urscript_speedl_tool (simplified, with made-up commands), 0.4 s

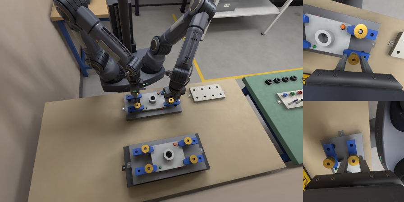R -54 730 469, 0 100 0, -11 0 99, 33. L 154 730 428, 0 100 0, 95 0 32, 41. Base. Camera 833, 5 87 50, 100 -6 0

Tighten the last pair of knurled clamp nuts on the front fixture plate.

right: speedl(in_tool([0.002, -0.001, 0.000, -0.01, 0.00, -1.68]), a=5)
right: rq_move(145)
left: speedl(in_tool([-0.001, 0.000, 0.001, 0.01, 0.00, -1.69]), a=5)
left: rq_move(143)
set_base([0.000, 0.000, 0.000])
